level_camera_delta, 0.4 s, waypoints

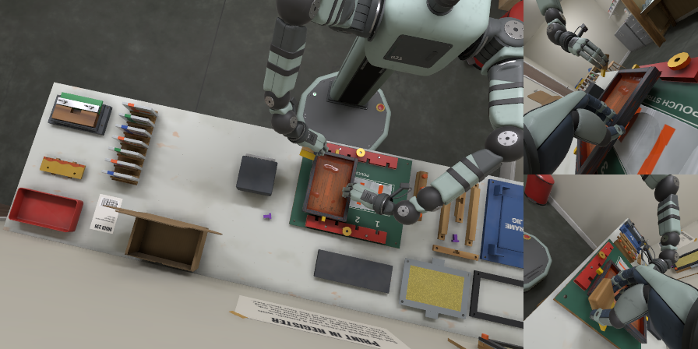R 167 985 258, 4 100 -1, 95 -4 -31, 44, tips 14 11 104, 17 67 105, 3 67 105, -11 58 101. L 298 1041 117, -23 96 14, 85 27 -45, 6, tips 13 -27 104, 16 -46 105, 2 -43 105, -11 -42 102. Base. Camera 1097, 1 99 16, 100 -1 0

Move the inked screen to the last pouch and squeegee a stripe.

R500500500500500500485t502532491i500483497m501487497r501501501 L501517499503504508494t499474489i501518491m502509495r501503499
